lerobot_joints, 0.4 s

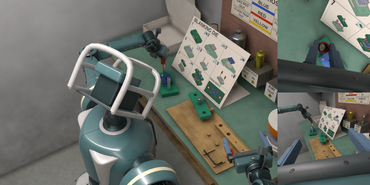R joints 25 19 18 123 -83 88 -34, 414 -166 336, 32 95 -7, 94 -31 11, 110. L joints 54 86 -56 89 -111 63 38, 479 603 152, 44 27 -86, 52 -86 -1, 24. Torso joints 357. Base. Camera -130 -765 1275, 23 70 -67, 92 -39 -9
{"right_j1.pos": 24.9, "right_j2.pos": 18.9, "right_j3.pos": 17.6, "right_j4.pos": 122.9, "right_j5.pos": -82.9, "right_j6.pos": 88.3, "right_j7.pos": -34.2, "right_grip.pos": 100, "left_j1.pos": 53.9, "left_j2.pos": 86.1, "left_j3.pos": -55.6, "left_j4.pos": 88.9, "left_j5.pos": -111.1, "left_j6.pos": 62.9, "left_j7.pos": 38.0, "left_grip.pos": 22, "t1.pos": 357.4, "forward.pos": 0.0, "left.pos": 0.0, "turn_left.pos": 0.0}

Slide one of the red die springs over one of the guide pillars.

{"right_j1.pos": 24.9, "right_j2.pos": 18.9, "right_j3.pos": 17.6, "right_j4.pos": 122.9, "right_j5.pos": -82.9, "right_j6.pos": 88.3, "right_j7.pos": -34.2, "right_grip.pos": 100, "left_j1.pos": 50.4, "left_j2.pos": 85.2, "left_j3.pos": -57.7, "left_j4.pos": 87.9, "left_j5.pos": -112.7, "left_j6.pos": 57.6, "left_j7.pos": 40.0, "left_grip.pos": 0, "t1.pos": 357.4, "forward.pos": 0.0, "left.pos": 0.0, "turn_left.pos": 0.0}
